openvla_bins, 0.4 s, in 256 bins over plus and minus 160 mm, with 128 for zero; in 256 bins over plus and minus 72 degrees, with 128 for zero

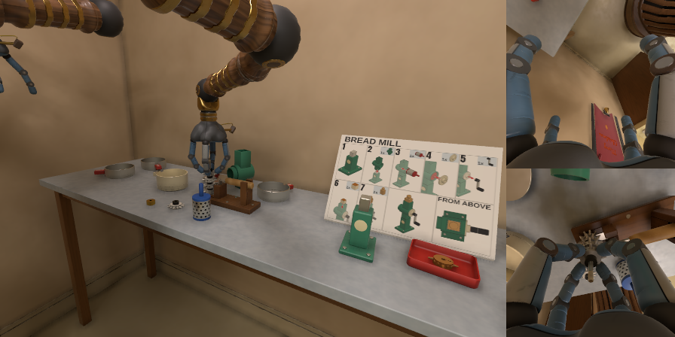R -163 3 920, -3 97 25, -4 25 -97, 34, tips 0 -26 177, 27 0 178, 0 28 178, -27 0 177. L -890 -274 833, -3 97 26, 82 17 -55, 195, tips 0 110 179, 110 0 179, 0 -110 179, -110 0 179. Camera 365, 3 -97 -26

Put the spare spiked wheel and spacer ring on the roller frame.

128 129 128 128 128 128 51 128 123 129 135 127 130 128 135 130 121 127 130 128 128 128 128 128 128 255 128 128 128 128 128 128 128 128 128 128 128 128
